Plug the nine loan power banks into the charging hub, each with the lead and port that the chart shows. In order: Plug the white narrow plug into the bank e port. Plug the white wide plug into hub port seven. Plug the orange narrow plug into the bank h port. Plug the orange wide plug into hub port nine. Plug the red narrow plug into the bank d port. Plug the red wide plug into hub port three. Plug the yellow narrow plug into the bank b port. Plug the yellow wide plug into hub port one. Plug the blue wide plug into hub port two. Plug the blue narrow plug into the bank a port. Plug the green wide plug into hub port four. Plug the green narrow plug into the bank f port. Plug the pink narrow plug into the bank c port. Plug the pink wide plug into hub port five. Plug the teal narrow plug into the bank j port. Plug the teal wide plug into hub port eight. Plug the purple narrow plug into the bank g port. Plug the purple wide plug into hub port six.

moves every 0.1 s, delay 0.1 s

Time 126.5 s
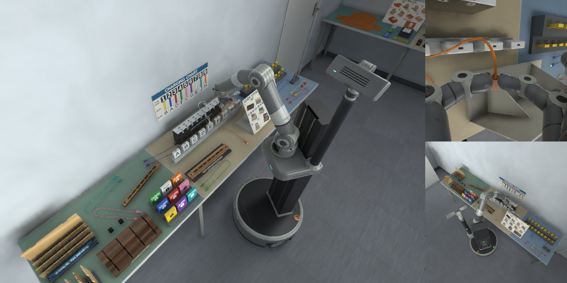C550 R532802607523581554558444559006t500483658i530594676m500512661r470598675e564682512

hold
R499501501498501501500i500500499
R494504508490505504500
R489508515481508507500
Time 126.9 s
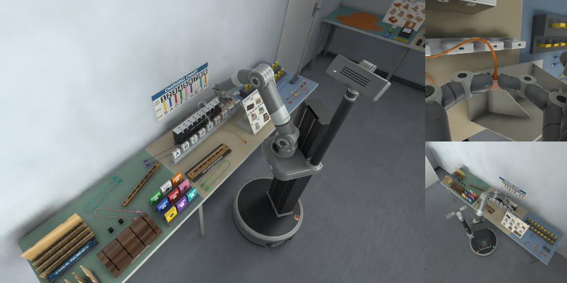C550 R531802607523583551560447560006t500483658i530593677m500512661r470595676e564682513

R484512521477508510500t500506497i500501500m500492495
R483516526478504511500t500506496i500501500m500490494
R491521535487496511500t500507496m500489493
R502526542496490512500t500508495m500487492e521518540
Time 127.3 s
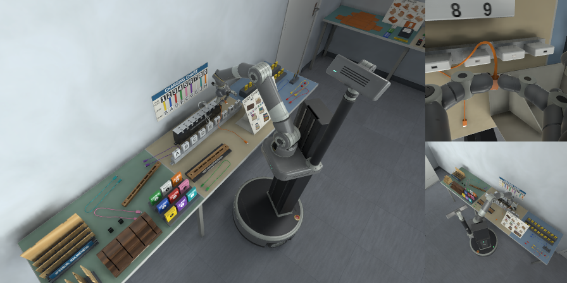C550 R525809617514596523570474566006t500484658i530594676m500512661r470595676e566690531

R516526539503491516500t500509495m500486491
R525524531506496519500t500510494m500484490
R521523520505499514500
R513521513503500507500
